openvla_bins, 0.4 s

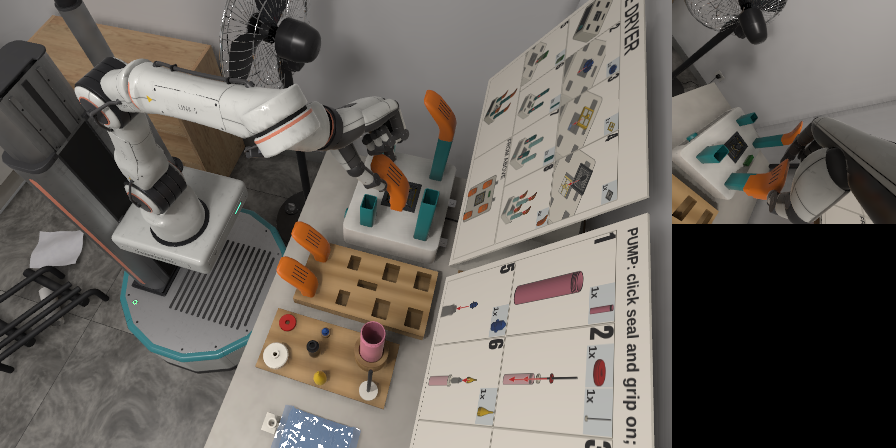R 89 -103 833, 53 56 64, 31 -83 46, 27, tips 21 33 176, 22 100 178, 9 64 89, -15 61 80, -31 59 72. Base. Camera 979, -4 -50 -87

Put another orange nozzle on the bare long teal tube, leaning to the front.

171 113 123 128 128 128 23 128 128 128 128 128 128 128 128 128 128 128 128 128 128 128 128 128 128
